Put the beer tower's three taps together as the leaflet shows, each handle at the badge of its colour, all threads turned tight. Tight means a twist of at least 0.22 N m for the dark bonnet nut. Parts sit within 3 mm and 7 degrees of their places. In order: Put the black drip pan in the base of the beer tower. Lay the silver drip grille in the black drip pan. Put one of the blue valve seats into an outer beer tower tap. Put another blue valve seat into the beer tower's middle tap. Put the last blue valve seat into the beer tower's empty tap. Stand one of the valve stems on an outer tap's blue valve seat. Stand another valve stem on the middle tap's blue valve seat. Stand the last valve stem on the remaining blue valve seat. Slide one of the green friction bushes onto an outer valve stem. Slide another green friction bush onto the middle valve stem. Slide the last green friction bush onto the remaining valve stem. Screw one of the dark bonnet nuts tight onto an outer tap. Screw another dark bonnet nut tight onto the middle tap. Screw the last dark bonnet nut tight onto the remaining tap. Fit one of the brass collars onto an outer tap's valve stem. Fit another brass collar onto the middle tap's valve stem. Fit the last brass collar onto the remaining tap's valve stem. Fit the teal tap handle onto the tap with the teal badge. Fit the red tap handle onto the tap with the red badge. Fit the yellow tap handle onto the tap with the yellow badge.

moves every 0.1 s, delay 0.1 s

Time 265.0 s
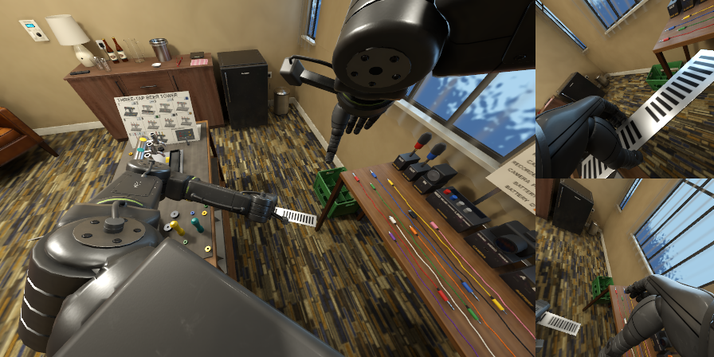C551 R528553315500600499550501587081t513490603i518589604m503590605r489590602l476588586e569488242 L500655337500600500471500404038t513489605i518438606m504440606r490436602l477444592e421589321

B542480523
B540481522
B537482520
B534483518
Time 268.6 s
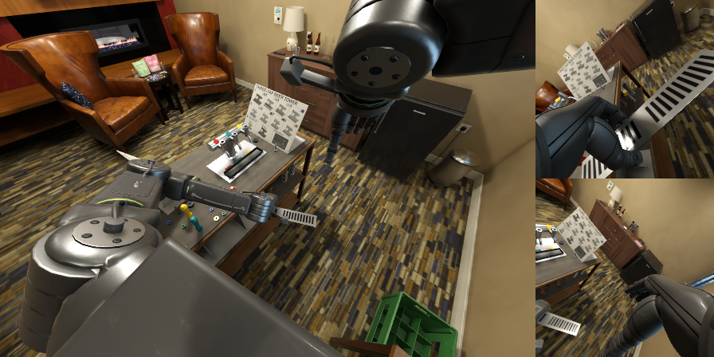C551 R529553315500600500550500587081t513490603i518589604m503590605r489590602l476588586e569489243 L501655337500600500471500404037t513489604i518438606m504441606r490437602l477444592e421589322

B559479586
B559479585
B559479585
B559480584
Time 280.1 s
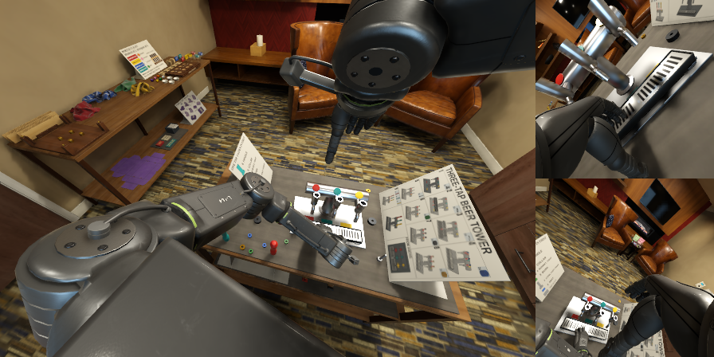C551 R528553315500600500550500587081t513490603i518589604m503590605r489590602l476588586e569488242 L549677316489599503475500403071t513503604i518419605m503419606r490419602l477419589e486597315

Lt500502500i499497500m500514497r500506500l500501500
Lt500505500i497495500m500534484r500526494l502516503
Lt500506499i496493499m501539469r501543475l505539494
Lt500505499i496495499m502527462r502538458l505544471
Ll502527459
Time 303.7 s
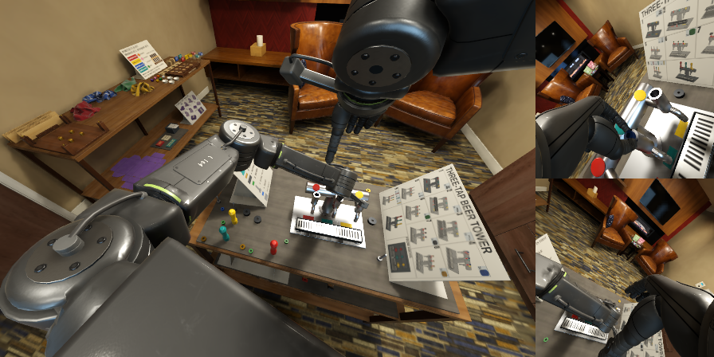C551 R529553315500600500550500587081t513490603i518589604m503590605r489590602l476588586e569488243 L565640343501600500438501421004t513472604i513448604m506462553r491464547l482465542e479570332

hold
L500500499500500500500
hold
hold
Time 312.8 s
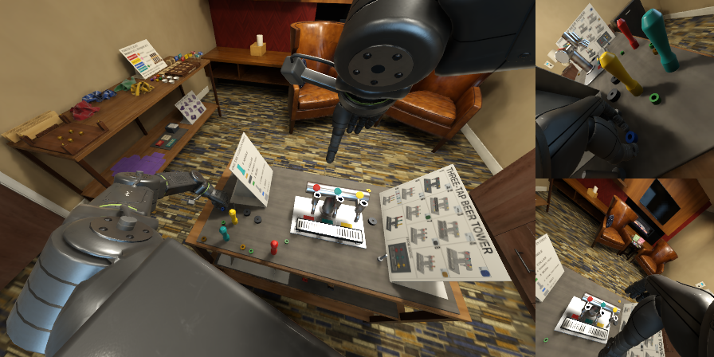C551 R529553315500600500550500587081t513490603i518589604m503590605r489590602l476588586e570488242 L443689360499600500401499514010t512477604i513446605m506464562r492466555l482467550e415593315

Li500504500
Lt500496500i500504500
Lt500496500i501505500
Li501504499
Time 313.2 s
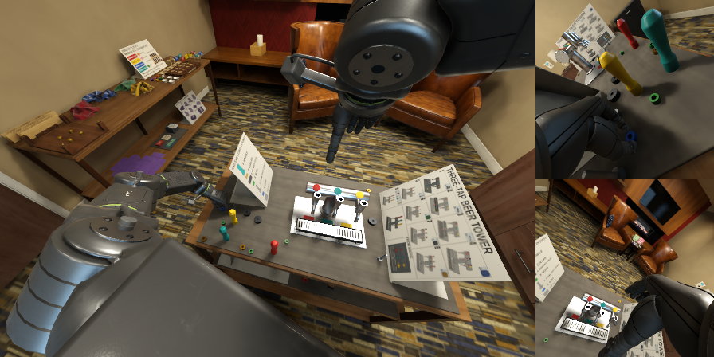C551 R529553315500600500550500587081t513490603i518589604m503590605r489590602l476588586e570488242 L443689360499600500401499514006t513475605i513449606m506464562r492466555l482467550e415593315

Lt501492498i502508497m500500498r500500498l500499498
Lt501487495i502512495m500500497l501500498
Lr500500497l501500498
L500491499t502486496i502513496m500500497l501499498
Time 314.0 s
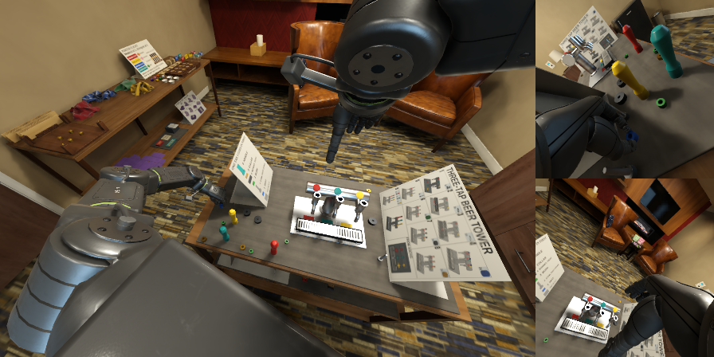C551 R529553315500600500550500587081t513490603i518589604m503590605r489590602l476588586e570488242 L442678363499600501401499513004t512473604i515450606m506464556r492467551l482467546e408585315

L490434521500496500500
L494432522500496500500m500500498r500499498l500499498
L499431521499496500500
L506430521499495499500
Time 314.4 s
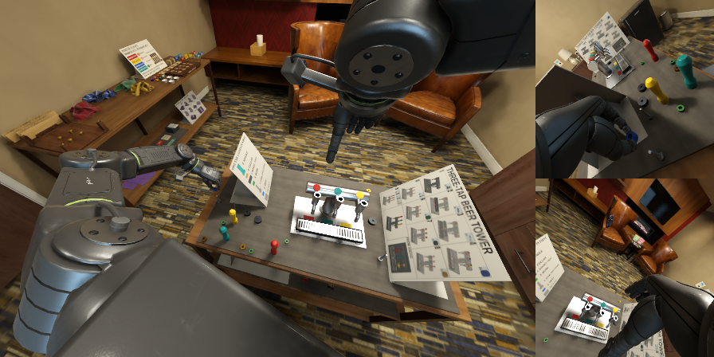C551 R529553315500600500550500587081t513490603i518589604m503590605r489590602l476588586e570488242 L439654371499600501400499509004t512473604i514450606m506463554r492466549l482466544e401572314

L513431520500495499500t503487496m500499499r500499499l500499499
L521433518500495499500
L530437516500495500500
L540442513500495500500
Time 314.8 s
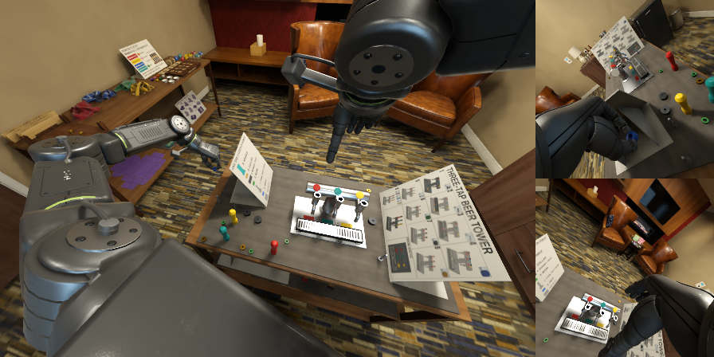C551 R529553315500600500550500587081t513490603i518589604m503590605r489590602l476588586e570488242 L446630378500600500400500502005t514473605i514450606m506463553r492465548l482465543e400565314

L548448511500495500500i502513495r500499499
L556455506500495500500e517495517
L562462503500494499500e520496518
L566470499500494499500
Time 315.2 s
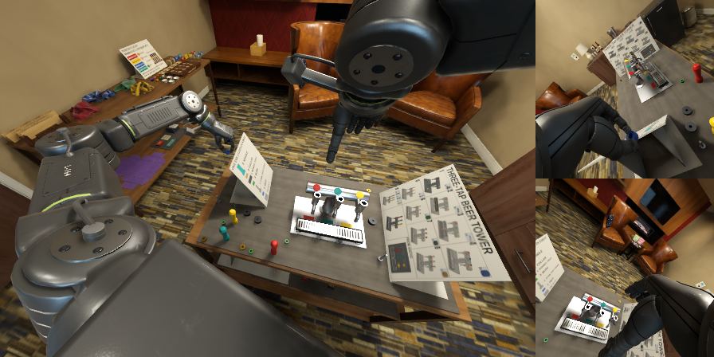C551 R529553315500600500550500587081t513490603i518589604m503590605r489590602l476588586e570488242 L465613382499600500400499496005t514473605i514450605m506462553r492464547l482465543e405563319

L569477496500494499500
L571483493500494500500
L572488491500494500500
L572493489501494499500
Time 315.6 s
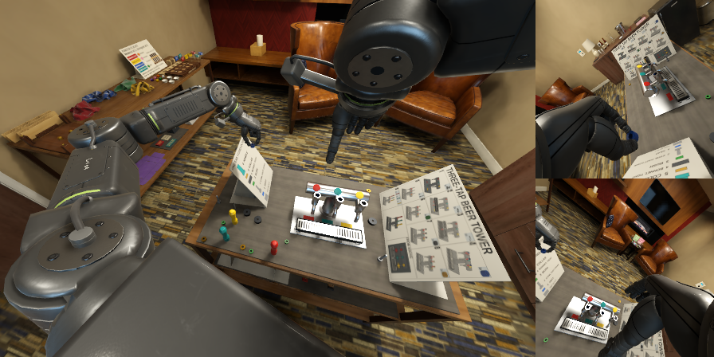C551 R529553315500600500550500587081t513490603i518589604m503590605r489590602l476588586e570488242 L490606380499600499401499488005t514473605i514450605m506462553r492464547l482465543e416564327

L572496487501494499500e539502519
L571500485501494499500e542501518
L570503483501494499500
L570507481501495499500
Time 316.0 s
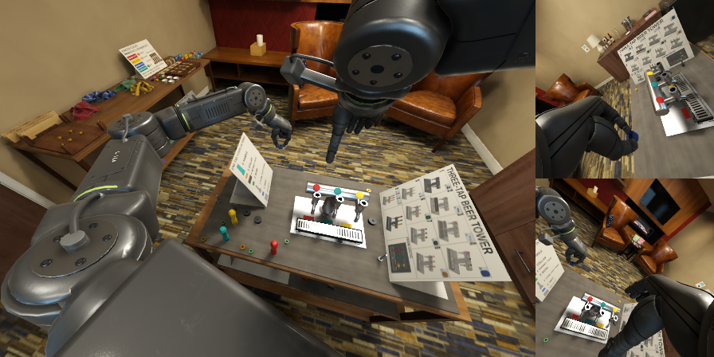C551 R529553315500600500550500587081t513490603i518589604m503590605r489590602l476588586e569488242 L515606376500600500402500480005t514473605i514450605m506462553r492464547l482465543e430565333

L570509480500495499500
L569512479500495500500
L568515477500494500500e554506504
L566517475501494500500e556506501
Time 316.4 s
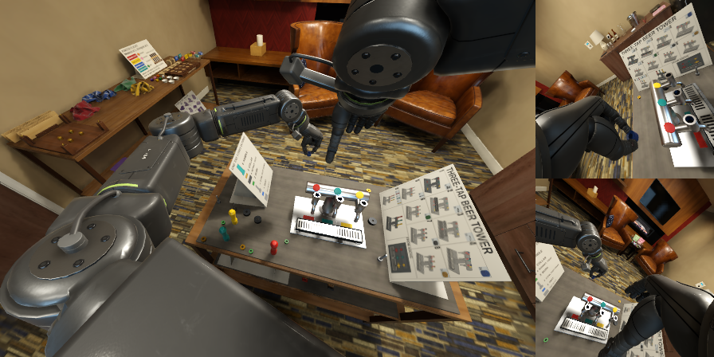C551 R528553315500600500550500587081t513490603i518589604m503590605r489590602l476588586e569488242 L540610369499600499403499474005t514473605i514450605m506462553r492464547l482465543e449567336

L565519473501495499500e556507497
L563521471501495499500
L562523468501496499500
L559526465501496500500
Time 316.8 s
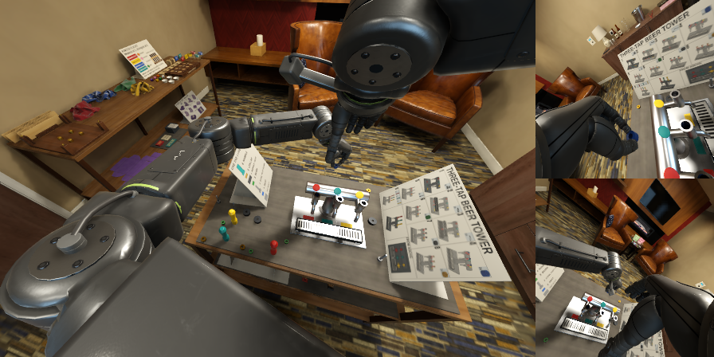C551 R528552315500600500550500587081t513490603i518589604m503590605r489590602l476588586e569488242 L564617359500600499405500468005t514473605i514450605m506462553r492464547l482465543e469570334

L555529462501496500500
L547531458501496499500
L539532455501496499500e538515478
L526531461
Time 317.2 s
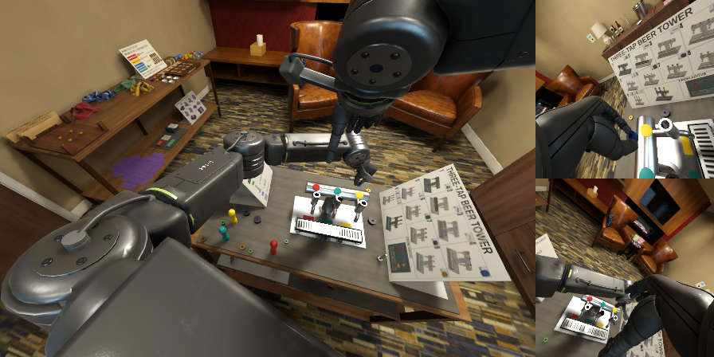C551 R528553315500600500550500587081t513490603i518589604m503590605r489590602l476588586e569488242 L582628345500600500407500464005t514473605i514450605m506462553r492464547l482465543e486575327

L514530474
L504523487
L500512495
hold
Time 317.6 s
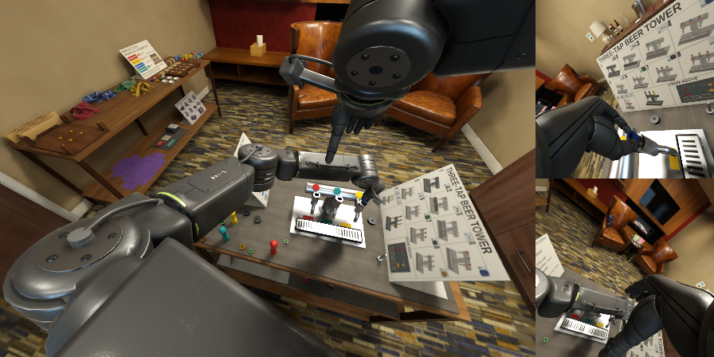C551 R528553315500600500550500587081t513490603i518589604m503590605r489590602l476588586e569488242 L586637338500600500407500463005t514473605i514450605m506462553r492464547l482465543e490579323

hold
hold
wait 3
L498500499
hold
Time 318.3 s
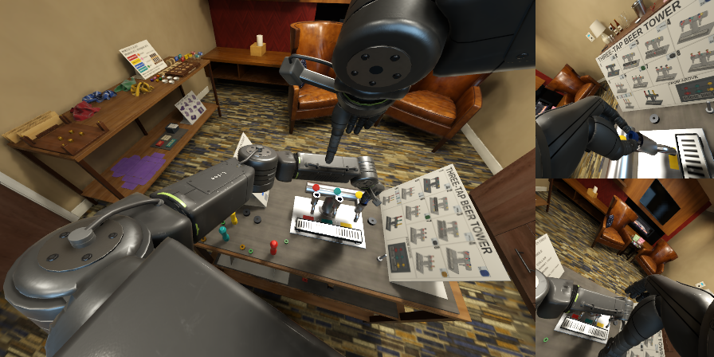C551 R528553315500600500550500587081t513490603i518589604m503590605r489590602l476588586e569488242 L585637338500600500407500463005t514473605i514450605m506462553r492464547l482465543e490580323

hold
hold
L500501499506500503500
L500502499512500505500
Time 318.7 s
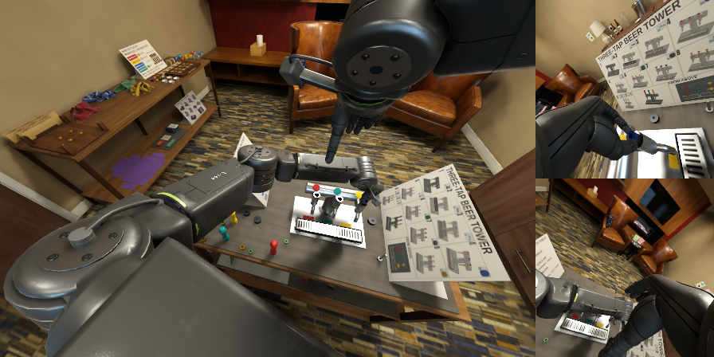C551 R528553315500600500550500587081t513490603i518589604m503590605r489590602l476588586e569488242 L585637338500600501407500463005t514473605i514450605m506462553r492464547l482465543e490580323

L501503498515500506500
L501503496514500505500
L500503496509500504500
L500503497
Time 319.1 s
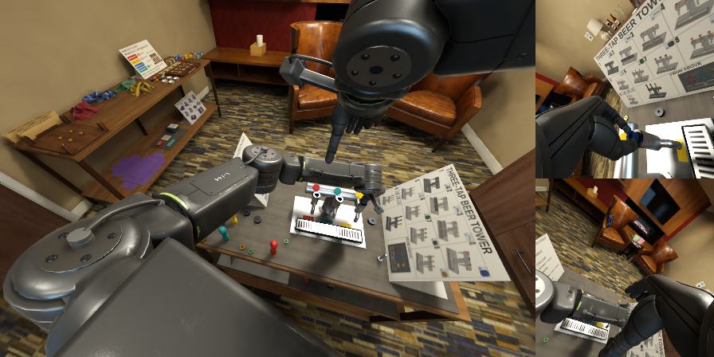C551 R528553315500600500550500587081t513490603i518589604m503590605r489590602l476588586e569488242 L585639339493598517407500463005t514473605i514450605m506462553r492464547l482465543e493579321

hold
L499501498499500500500
L499500499495500498500
L498500501490500495500
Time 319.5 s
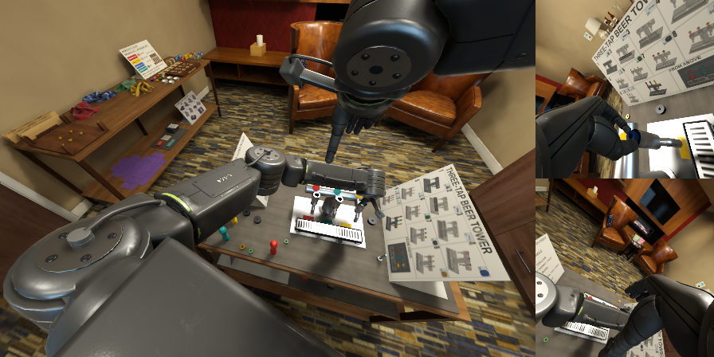C551 R528553315500600500550500587081t513490603i518589604m503590605r489590602l476588586e569488242 L586639338492598518407500463005t514473605i514450605m506462553r492464547l482465543e493579321

L497500503486499494500
L497500503486499494500
L498500502490500496500
hold
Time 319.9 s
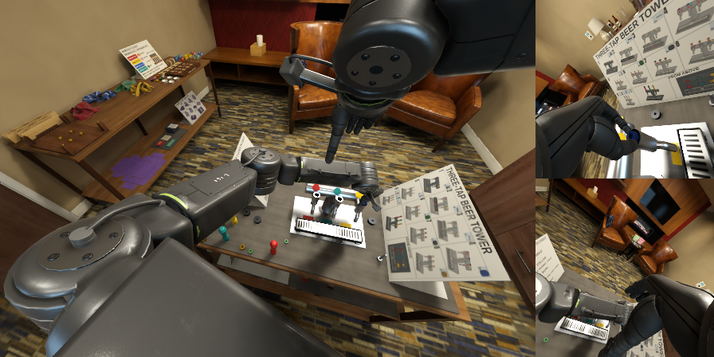C551 R528553315500600500550500587081t513490603i518589604m503590605r489590602l476588586e569488242 L585640339499600502407500462005t514473605i514450605m506462553r492464547l482465543e491581322

hold
hold
hold
L499499499
Lt501493498i500506498
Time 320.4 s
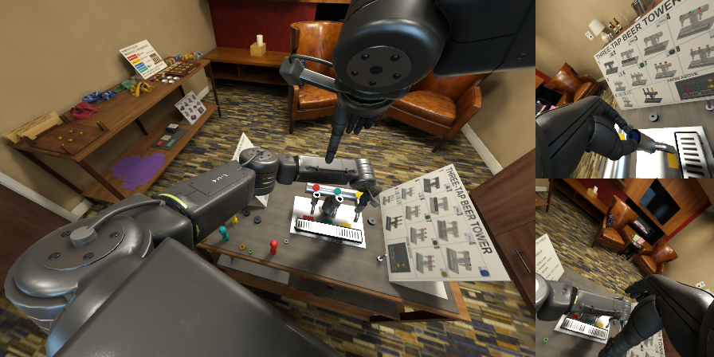C551 R528553315500600500550500587081t513490603i518589604m503590605r489590602l476588586e569488242 L585640339500600500407500463005t514474605i514450605m506462553r492464547l482465543e490581322

Lt500501500i500501500
Li500499500
Lt500501500i500499500
Lt500502500i500498500
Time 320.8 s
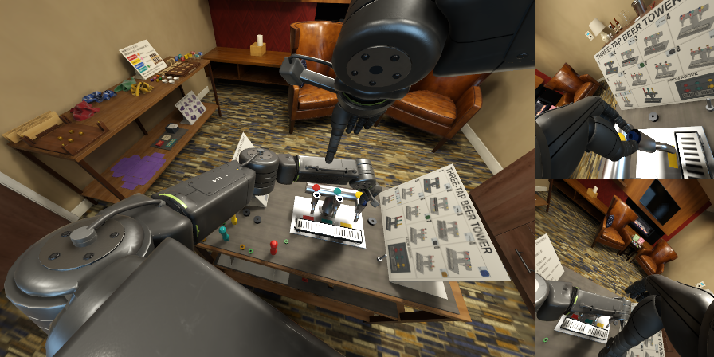C551 R528553315500600500550500587081t513490603i518589604m503590605r489590602l476588586e569488242 L585640339500600500407500463007t514475605i514448606m506462553r492464547l482465543e490581322

Lt500503500i500498500
Lt500508500i500491500m500501503r500500502l500501503
Lt499511500i499487500m500500505r500501503
Lm500500505r500502506l500501505
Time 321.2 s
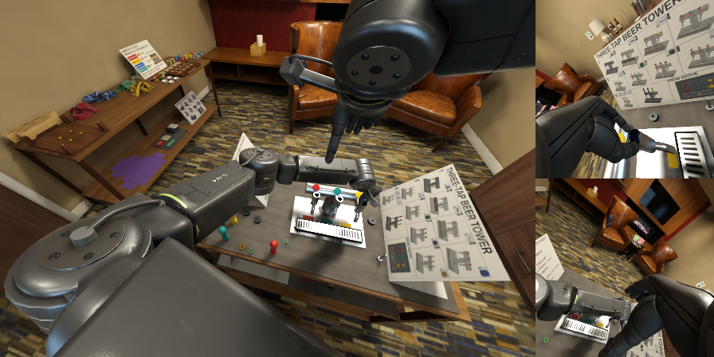C551 R528553315500600500550500587081t513490603i518589604m503590605r489590602l476588586e569488242 L585640339500600500407500463015t513481605i514442606m506463555r492464548l482466544e490581322

Lm499500505
Lm499501504r500500503
Lm500500503r500500502l500500501
Lm500500502r500500502l501501502
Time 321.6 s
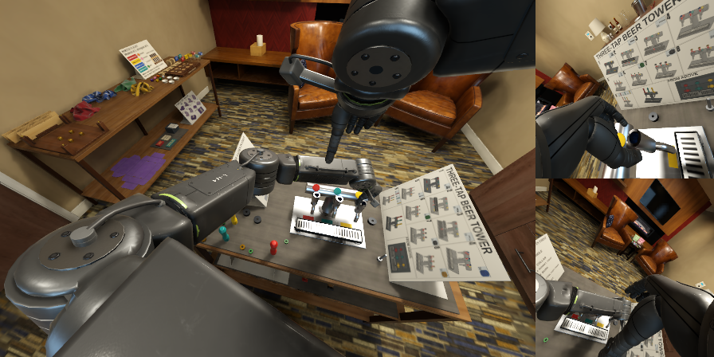C551 R528553315500600500550500587081t513490603i518589604m503590605r489590602l476588586e569488242 L585640339500600500407500463026t512488605i513434606m505464561r492466554l481466548e490581322

hold
L499495498t500499500
L499489498
L499486499
hold
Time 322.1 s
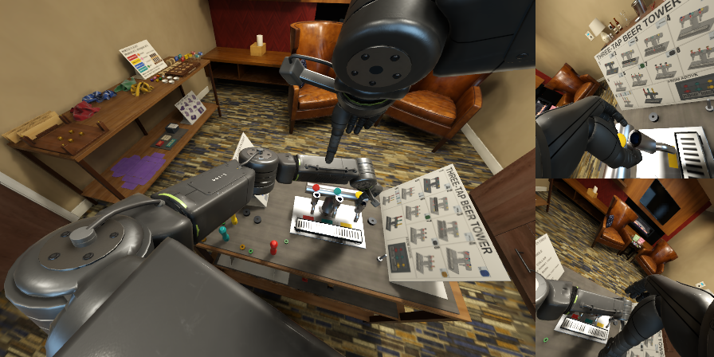C551 R528553315500600500550500587081t513490603i518589604m503590605r489590602l476588586e569488242 L585638339500600500407500463026t512487605i513434606m505463562r492466555l482467550e490580323

hold
hold
hold
Lt500501500i500499500m500500501
Lt500506501i501493501m500499510
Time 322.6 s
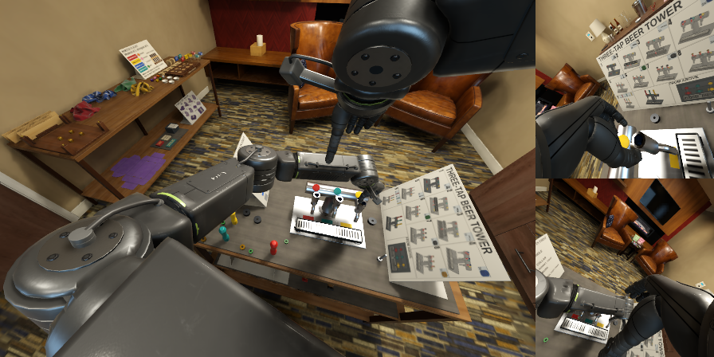C551 R528553315500600500550500587081t513490603i518589604m503590605r489590602l476588586e569488242 L585636339500600500407500463026t512487605i513434606m505463563r492466555l482467550e490580323

Lt500514500i504487500m499488529
Lt500519499i505481499m499469539
Lt500517498i505484498m500452530
Li504491498m501459513
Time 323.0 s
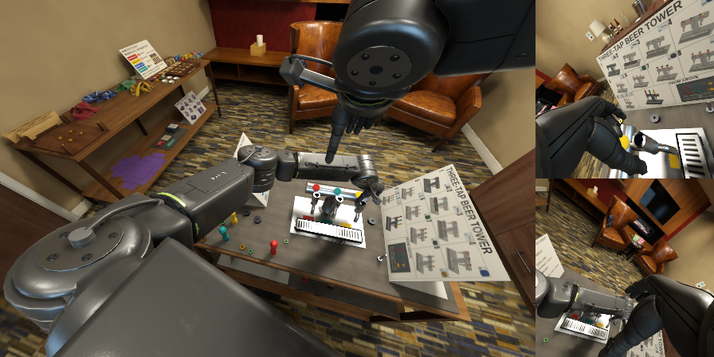C551 R528553315500600500550500587081t513490603i518589604m503590605r489590602l476588586e569488242 L585636339500600500407500463069t512506604i518414605m504435604r492466555l482467550e490580323

Li502497499m501476502
Lm501491499
hold
L502496504t500495501i500508501m500506500
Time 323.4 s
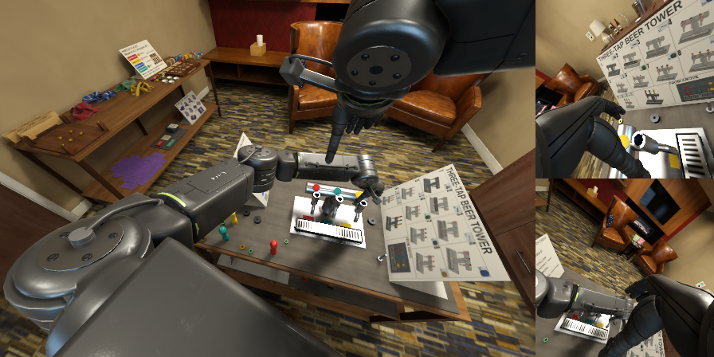C551 R528553315500600500550500587081t513490603i518589604m503590605r489590602l476588586e569488242 L585636339500600500407500463081t512510603i520411604m505411605r492466555l482467550e490580323

L506491515t500490501i500514501m500512500
L506483529t500486501i500514501m500512500
L500475543t500488500i500511500m500512500
L487471552t500489500i500511500m500512500
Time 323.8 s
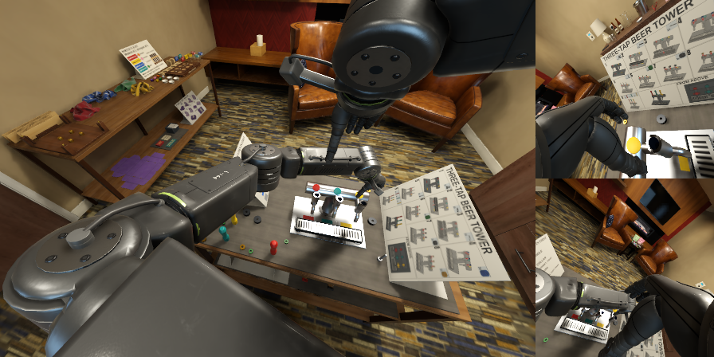C551 R528553315500600500550500587081t513490603i518589604m503590605r489590602l476588586e569488242 L587631348499600500407499463058t513496605i520427606m505424605r492466555l482467550e493576322

L473470554t500489500i500509500m500512500e491482513
L460473552t500494500i500501500m500502500e477486518
L451475549t500500499i500502500m500501500e467488521
L446477544t500498500m500502500e461491520
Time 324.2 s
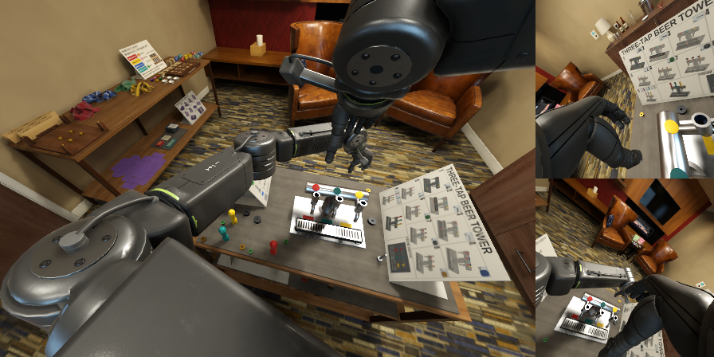C551 R528553315500600500550500587081t513490603i518589604m503590605r489590602l476588586e569488242 L575621368500600500407500463042t513488604i520434606m505433605r492466555l482467550e486571328

L442480540t500497499i500504499m500504499e457493518
L439482537t500498500i500501500m500502500e455495515
L437484535t500498500i500502500m500502500e456496512
L436486532t500493500i500504500m500503500r500500499l500500499e456496509
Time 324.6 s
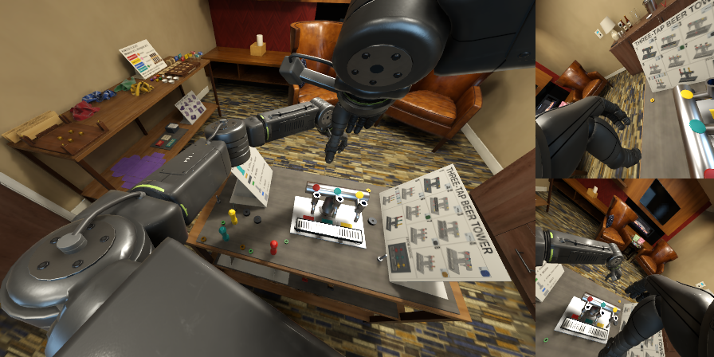C551 R528553315500600500550500587081t513490603i518589604m503590605r489590602l476588586e569488242 L554615382500600500407500463037t513486604i520437605m505436605r492466555l482467550e469569334

L435488530t500499500i500499500m500501500r500500501l500499500e459497507
L434490528t500501500i500498500m500499500l500500501e459497504
L433491526r500500501l500500501e461497502
L432493524
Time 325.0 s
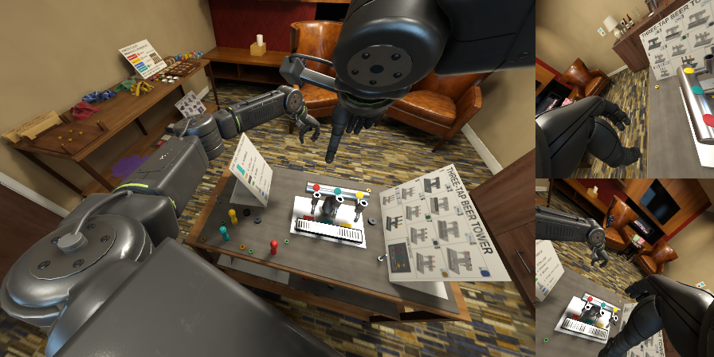C551 R528553315500600500550500587081t513490603i518589604m503590605r489590602l476588586e569488242 L530611394500600500407500463035t512484604i520436605m505437605r492466556l482467550e453567336

L431495522
L431497520
L430498518
L430501516
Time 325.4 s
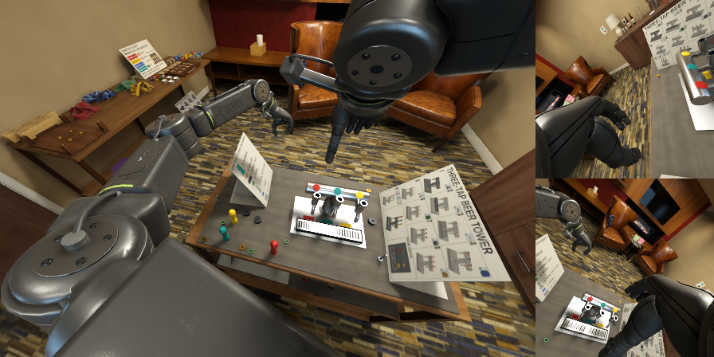C551 R528553315500600500550500587081t513490603i518589604m503590605r489590602l476588586e569488242 L505610402500600500407500463036t512485604i520436605m505436605r492466556l482467550e439567335

L429503514
L429506512e475498493
L429509509
L430512505
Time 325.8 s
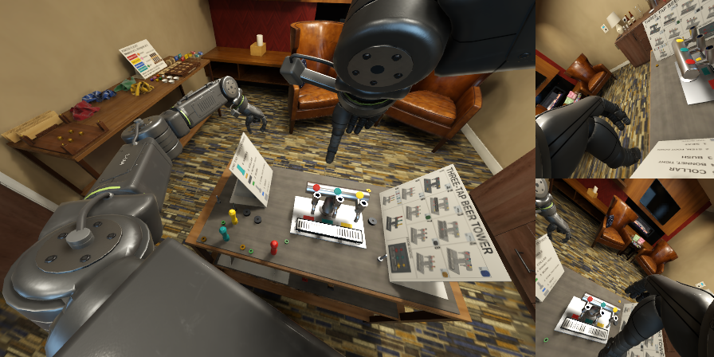C551 R529553315500600500550500587081t513490603i518589604m503590605r489590602l476588586e570488242 L479612407500600500407500463036t512485604i520436605m505436605r492466556l482467550e429567332

L431517501
L432522497
L434527492
L439534485
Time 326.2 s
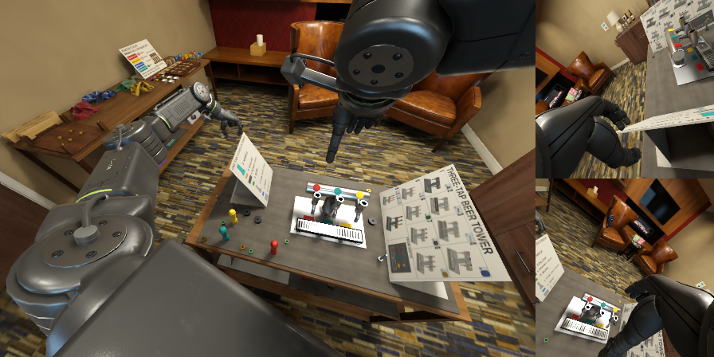C551 R529553315500600500550500587081t513490603i518589604m503590605r489590602l476588586e570488242 L454620408500600500407500463036t512485604i520436605m505436605r492466556l482467550e421570328

L446540479500500500500
L454546472
L464551466e475513479
L475554461
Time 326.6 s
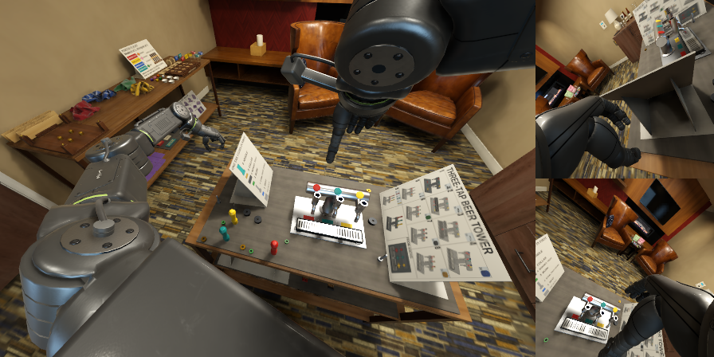C551 R529553315500600500550500587081t513490603i518589604m503590605r489590602l476588586e570488242 L437637399501600500407501463036t512485604i520436605m505436605r492466556l482467550e411575321

L485556457
L494556455
L501556454
L507554454
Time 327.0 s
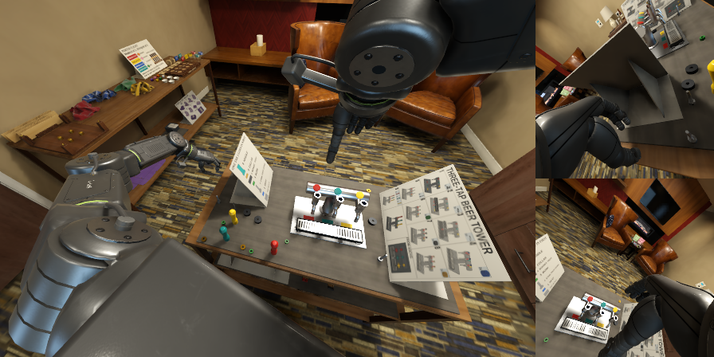C551 R529553315500600500550500587081t513490603i518589604m503590605r489590602l476588586e570488242 L433658384500600500407500463036t512485604i520436605m505436605r492466556l482467550e403579313

L512552455
L513547462
L510539475e507519495
L505528487
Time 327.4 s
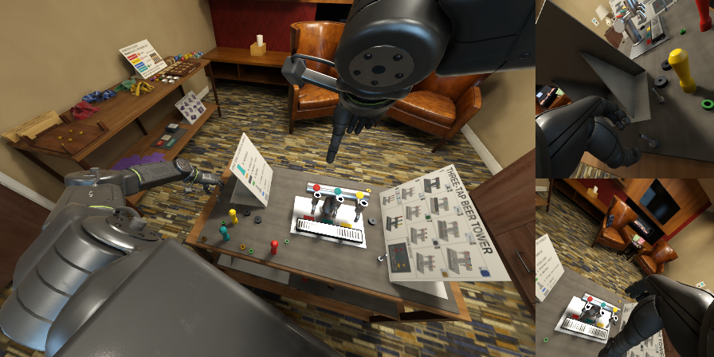C551 R529553315500600500550500587081t513490603i518589604m503590605r489590602l476588586e570489242 L437675371500600500407500463036t512485604i520436605m505436605r492466556l482467550e402585308

L502514495
hold
hold
hold
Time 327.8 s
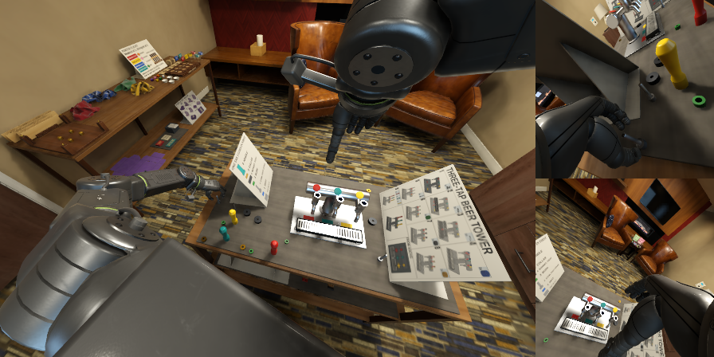C551 R529553315500600500550500587081t513490603i518589604m503590605r489590602l476588586e570488242 L437679370500600500407500463036t512485604i520436605m505436605r492466556l482467550e404588308

hold
hold
L501498499
L502498499
hold
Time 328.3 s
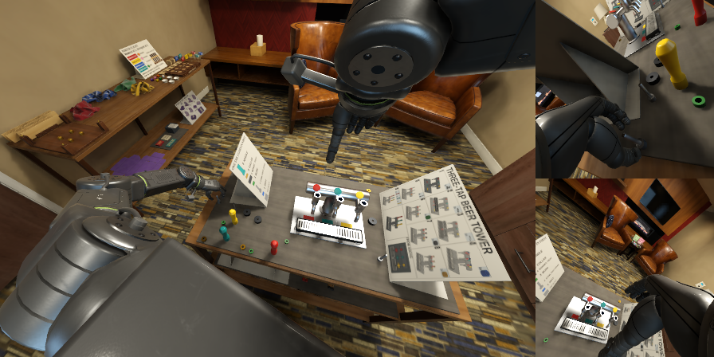C551 R529553315500600500550500587081t513490603i518589604m503590605r489590602l476588586e570488242 L437679370500600500407500463036t512485604i520436605m505436605r492466556l482467550e404588308

hold
hold
L500507500
L499515501
L499519501
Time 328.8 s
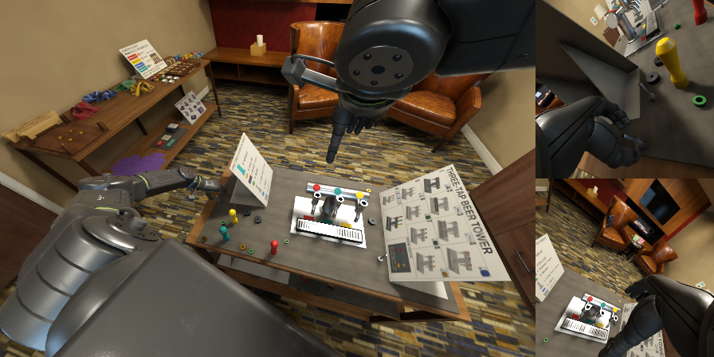C551 R529553315500600500550500587081t513490603i518589604m503590605r489590602l476588586e570488242 L437682371501600500407500463036t512485604i520436605m505436605r492466556l482467550e406590309

L500518500
L500515499500500501500
L500512499
L500507498
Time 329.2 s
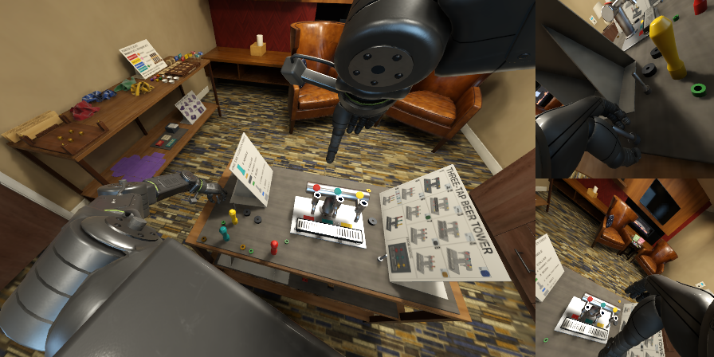C551 R529553315500600500550500587081t513490603i518589604m503590605r489590602l476588586e570488242 L437688371500600500407500463036t512485604i520436605m505436605r492466556l482467550e411596309

hold
hold
hold
Lt500497500i500503500m500503500
Lt500495500i500505500m500505500
